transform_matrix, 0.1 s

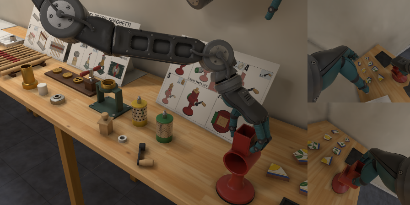R 624 20 187, 0 0 -100, 100 5 0, 47, tips 15 16 125, 21 77 126, 4 78 125, -12 79 122. L 613 170 452, 0 0 -100, -100 0 0, 96, tips 15 12 123, 21 -106 124, 4 -106 125, -13 -107 122. Camera 865 -547 637, -61 60 -52, 71 71 0
right matrix: -0.052 0.999 -0.001 0.624 0.999 0.052 0.002 0.020 0.002 -0.001 -1.000 0.187; gripper: 0.047; thumb: 0.015 0.016 0.125; index: 0.021 0.077 0.126; middle: 0.004 0.078 0.125; ring: -0.012 0.079 0.122
left matrix: 0.000 -1.000 0.000 0.613 -1.000 0.000 0.000 0.170 0.000 0.000 -1.000 0.452; gripper: 0.096; thumb: 0.015 0.012 0.123; index: 0.021 -0.106 0.124; middle: 0.004 -0.106 0.125; ring: -0.013 -0.107 0.122

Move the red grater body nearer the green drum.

right gripper: 0.025; thumb: 0.015 0.026 0.124; index: 0.021 0.071 0.125; middle: 0.004 0.066 0.125; ring: -0.012 0.067 0.122
